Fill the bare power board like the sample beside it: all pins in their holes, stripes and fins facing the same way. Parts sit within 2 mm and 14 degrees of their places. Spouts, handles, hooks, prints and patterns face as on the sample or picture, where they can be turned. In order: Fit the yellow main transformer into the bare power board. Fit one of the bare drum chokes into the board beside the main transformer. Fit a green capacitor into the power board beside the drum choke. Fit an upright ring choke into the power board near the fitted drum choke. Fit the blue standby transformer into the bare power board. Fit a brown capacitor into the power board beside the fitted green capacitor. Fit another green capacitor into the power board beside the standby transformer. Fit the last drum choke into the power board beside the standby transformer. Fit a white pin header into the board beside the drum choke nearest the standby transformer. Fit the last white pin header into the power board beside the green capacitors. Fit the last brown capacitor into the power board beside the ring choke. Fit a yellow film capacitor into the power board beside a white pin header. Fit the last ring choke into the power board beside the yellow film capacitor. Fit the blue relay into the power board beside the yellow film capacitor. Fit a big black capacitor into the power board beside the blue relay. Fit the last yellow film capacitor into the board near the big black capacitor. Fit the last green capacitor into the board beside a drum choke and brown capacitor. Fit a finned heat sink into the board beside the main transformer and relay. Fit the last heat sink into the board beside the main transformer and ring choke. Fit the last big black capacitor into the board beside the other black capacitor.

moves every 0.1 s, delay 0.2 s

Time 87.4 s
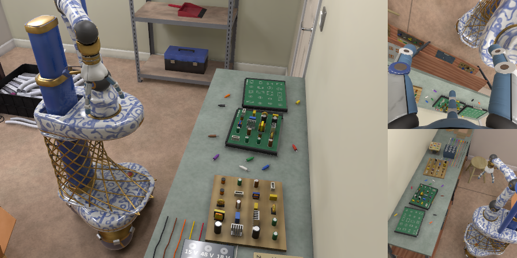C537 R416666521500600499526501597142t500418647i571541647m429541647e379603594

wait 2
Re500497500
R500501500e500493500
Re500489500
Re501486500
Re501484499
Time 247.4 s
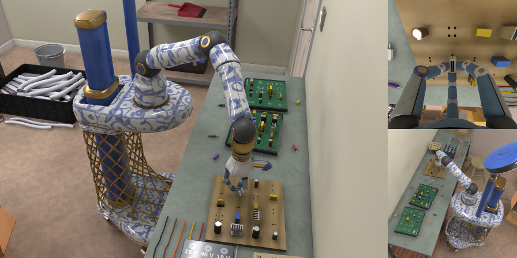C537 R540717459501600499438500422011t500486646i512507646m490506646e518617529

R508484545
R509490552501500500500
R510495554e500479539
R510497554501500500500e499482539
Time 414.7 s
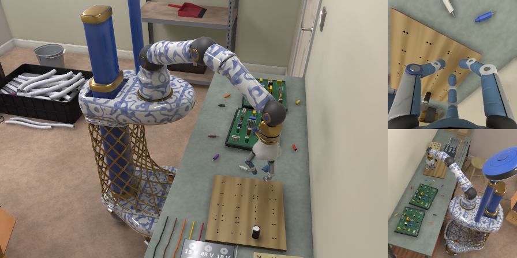C537 R562709468499600500598501481032t500476646i520512646m479512646e511622527

R500500500
hold
hold
B500496500
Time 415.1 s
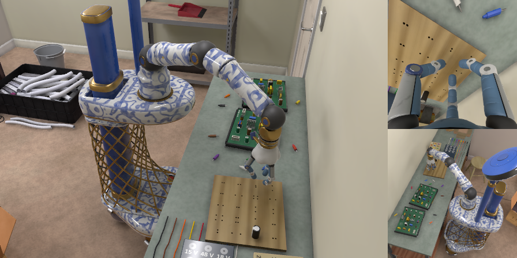C537 R561711466499600500599501485032t500476646i520512646m479512646e510625525

B500487500
B500476500
B500466500
B500459500
B499453500
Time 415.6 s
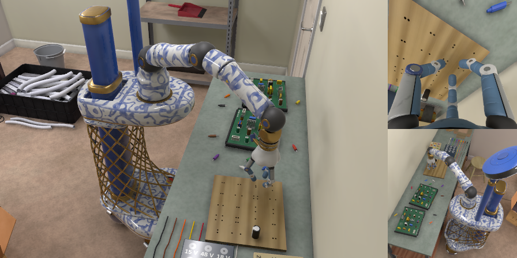C537 R561711463499600500599501485032t500476646i520512646m479512646e509624520

B499449500
B500448500
B500449500
B500453500
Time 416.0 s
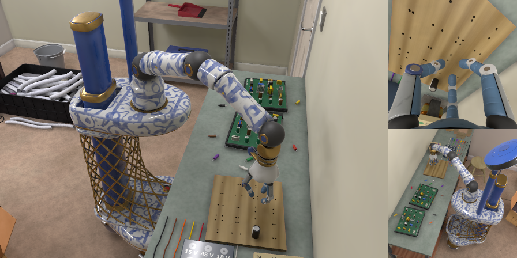C537 R556711443499600500599501485032t500476646i520512646m479512646e505624502

B499459499
B500467499
B500477500
B500488500
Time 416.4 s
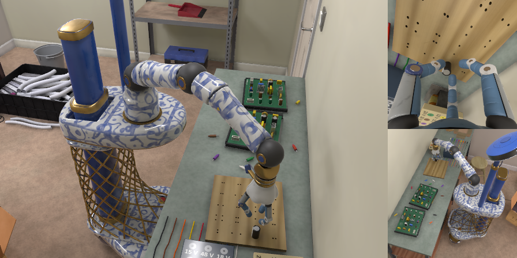C537 R551711423499600500599501485032t500476646i520512646m479512646e500624482

hold
hold
hold
hold
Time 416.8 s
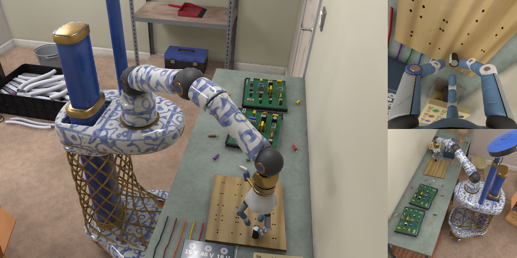C537 R550711417499600500599501485032t500476646i520512646m479512646e499624476

R500500500
hold
hold
hold
R502501500
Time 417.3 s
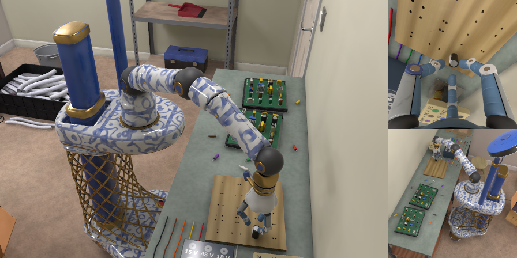C537 R550711417499600500599501485032t500476646i520512646m479512646e499624476

R503502500
R503504500
R501504500500499499500
R500503500
hold
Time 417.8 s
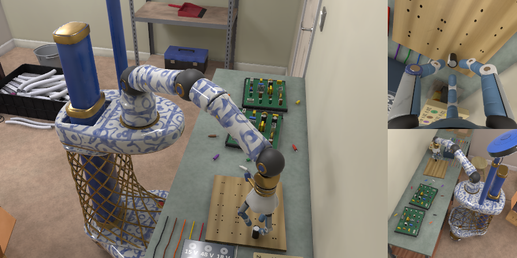C537 R551712417499600500599501485032t500476646i520512646m479512646e500626476

hold
hold
hold
R500503501
R500506501500501501500
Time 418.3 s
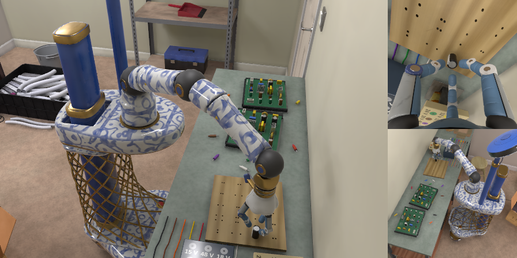C537 R551713417500600500599500486032t500476646i520512646m479512646e499626476

R500507501
R500507500
R499507500
R499507500
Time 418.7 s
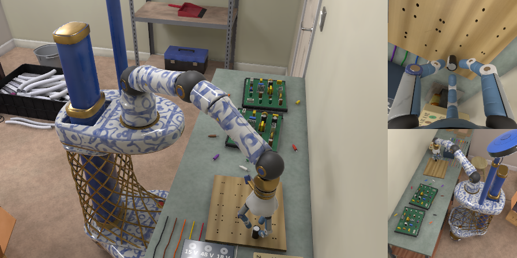C537 R551715418499600500599501485032t500476646i520512646m479512646e500627476

R500505500
R500504500
hold
hold
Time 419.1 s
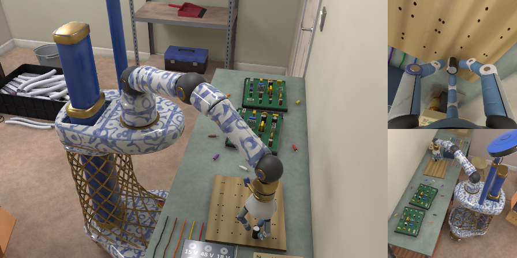C537 R551717418499600500599501485032t500476646i520512646m479512646e500628475

Rt500502500i498499500m502499500
Rt500504500i496498500m504498500
hold
Rt500504500i496498500m504498500
Rt500504500i496498500m504498500
